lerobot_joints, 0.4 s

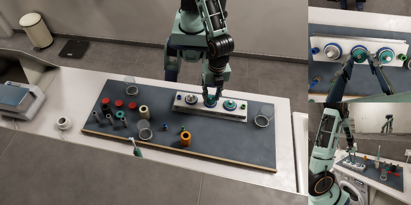R joints 9 27 31 110 -19 48 15, 466 131 103, 1 0 -100, -29 96 0, 39. Torso joints 418. Base. Camera 1085 81 914, -55 -19 -81, -20 97 -9
{"j1.pos": 8.8, "j2.pos": 27.0, "j3.pos": 31.3, "j4.pos": 109.8, "j5.pos": -18.7, "j6.pos": 47.9, "j7.pos": 15.5, "grip.pos": 28, "t1.pos": 418.3, "forward.pos": 0.0, "left.pos": 0.0, "turn_left.pos": 0.0}

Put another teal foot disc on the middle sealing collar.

{"j1.pos": 9.3, "j2.pos": 29.1, "j3.pos": 32.2, "j4.pos": 110.4, "j5.pos": -21.3, "j6.pos": 45.9, "j7.pos": 17.7, "grip.pos": 24, "t1.pos": 418.5, "forward.pos": 0.0, "left.pos": -0.1, "turn_left.pos": 0.0}
